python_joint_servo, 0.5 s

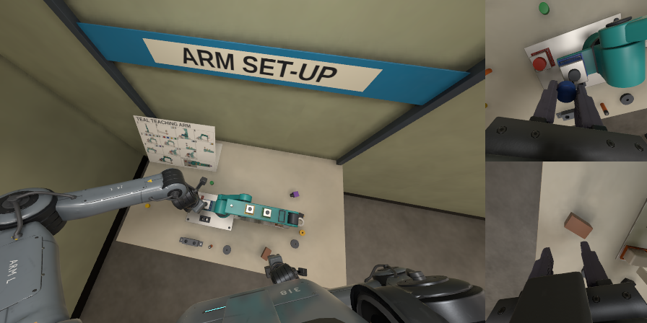R joints -14 34 -89 120 76 -76 -76, 31 -111 874, 0 0 -100, 100 0 0, 45. L joints 74 36 -115 111 -62 -24 -69, 341 168 932, 0 0 -100, -77 -63 0, 29. Torso joints 597. Base. Camera 215 -11 1704, 36 -7 -93, -19 -98 0
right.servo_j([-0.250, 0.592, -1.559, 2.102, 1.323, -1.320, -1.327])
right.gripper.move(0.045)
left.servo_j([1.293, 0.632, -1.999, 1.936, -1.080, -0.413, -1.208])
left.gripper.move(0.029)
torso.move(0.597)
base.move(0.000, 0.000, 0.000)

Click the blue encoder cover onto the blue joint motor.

right.servo_j([-0.252, 0.593, -1.557, 2.103, 1.320, -1.320, -1.326])
left.servo_j([1.271, 0.568, -1.992, 1.891, -1.081, -0.416, -1.200])
left.gripper.move(0.017)
